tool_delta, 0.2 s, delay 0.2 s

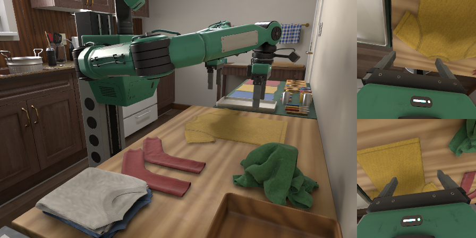R 266 200 797, 0 100 0, -43 0 -90, 110. L 166 208 1128, 0 100 0, -43 0 -90, 110. Base. Camera 352, 0 32 95, 100 1 0

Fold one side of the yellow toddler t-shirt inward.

R526523497500500500500 L503583511499500500500 B500500500
